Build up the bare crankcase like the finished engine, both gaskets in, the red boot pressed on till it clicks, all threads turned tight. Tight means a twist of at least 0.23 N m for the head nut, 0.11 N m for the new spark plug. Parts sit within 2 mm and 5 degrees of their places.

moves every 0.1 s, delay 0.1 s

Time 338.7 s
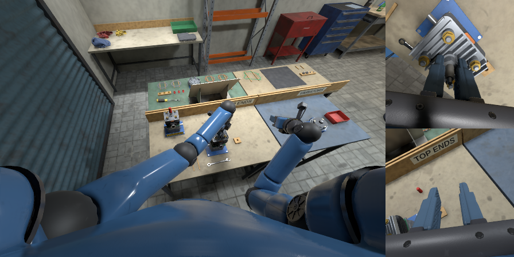C556 R609635356513562578599500484031e567652262 L543678360500600500575500566020e491620299 E500556

hold
hold
L500500500500502500500
hold
L500500500500504500500
L500500500500519500500
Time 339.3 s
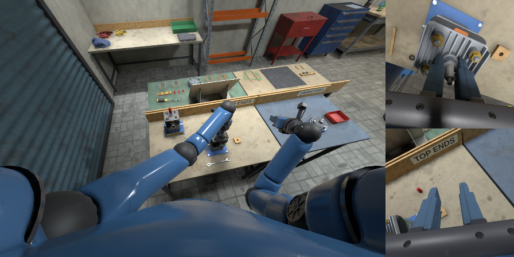C556 R609635356513562578599500484031e567652262 L543678360500600500591500542021e492620299 E500556

L500500500500532500504
L500500500500524500490
L500500500500509500490
L500500499500503500490
hold
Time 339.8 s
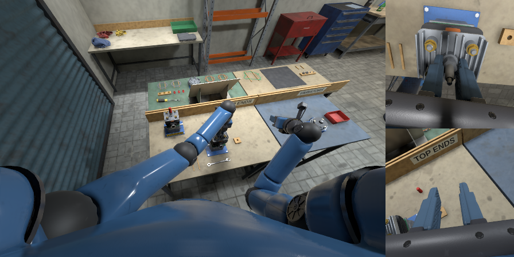C556 R609635356513562578599500484031e567652262 L543678360500600500599500512022e492620299 E500556

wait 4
L500500500500501500510
L500500500500501500506
hold
hold
hold
